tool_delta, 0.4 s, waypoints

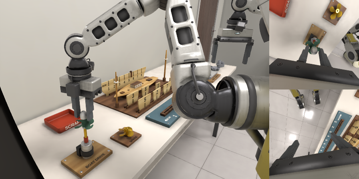R 377 172 746, 0 100 0, -100 0 9, 110. L -152 294 515, 0 100 0, 93 0 -36, 34. Base. Camera 1265, 1 38 93, 100 -1 0

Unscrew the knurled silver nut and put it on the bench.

R500500500 L500500500500500571500 B500500500
